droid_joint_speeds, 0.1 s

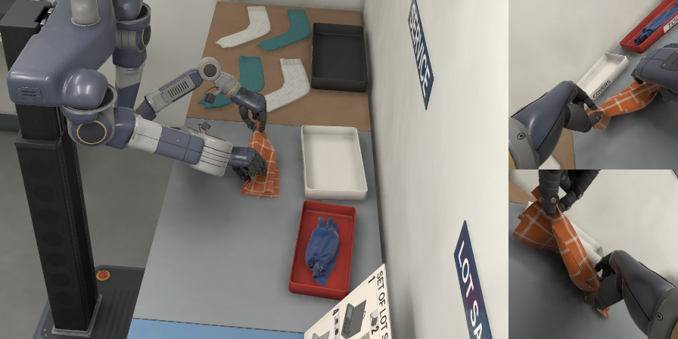R joints -15 64 -119 78 5 -90 123, 455 112 828, 48 1 -88, 88 4 48, 24, tips 15 20 124, 16 73 125, 6 44 73, -10 40 65, -21 39 59. L joints 80 -5 -59 119 22 -73 -34, 450 245 903, 24 -1 -97, -95 21 -23, 0, tips 16 -40 123, 16 -56 124, 7 -45 63, -10 -43 56, -22 -42 51. Torso joints 605. Base. Camera 508 -1518 2175, -3 78 -63, 100 7 4

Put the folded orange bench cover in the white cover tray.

[0.02, -0.01, -0.02, 0.00, -0.02, 0.01, 0.01, 0.81, 0.003, -0.067, 0.000, 0.004, 0.062, -0.003, 0.000, 0.000, 0.000, 0.000, 0.000, 0.000, -0.010, 0.000, -0.001, 0.00, 0.00, 0.00, 0.00, 0.00, 0.00, 0.00, 1.00, 0.000, 0.000, 0.000, 0.000, 0.000, 0.000, 0.000, 0.000, 0.000, 0.000, 0.000, 0.000, 0.000, 0.000, 0.000, 0.000, 0.000, 0.000, 0.00]
